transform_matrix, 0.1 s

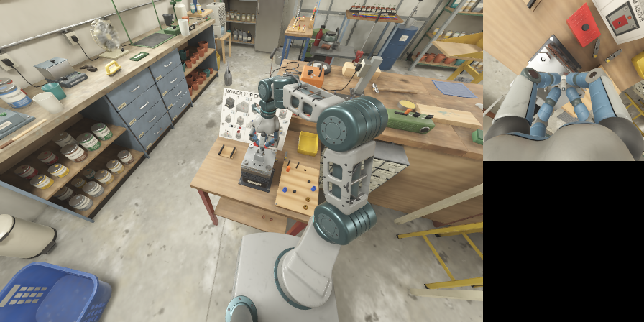R 541 159 204, 0 0 -100, -11 -99 0, 21, tips 0 -20 157, 19 0 157, 0 20 157, -20 0 157. Base. Camera 14 176 748, 60 10 -80, 16 -99 0
matrix: 0.994 -0.111 -0.003 0.541 -0.111 -0.994 0.000 0.159 -0.003 0.000 -1.000 0.204; gripper: 0.021; thumb: 0.000 -0.020 0.157; index: 0.019 0.000 0.157; middle: 0.000 0.020 0.157; ring: -0.020 0.000 0.157
base: 0.000 0.000 0.000

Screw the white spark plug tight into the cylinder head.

matrix: 0.926 0.376 -0.003 0.540 0.376 -0.926 -0.001 0.159 -0.003 0.000 -1.000 0.206; thumb: 0.000 -0.019 0.157; ring: -0.020 0.000 0.158
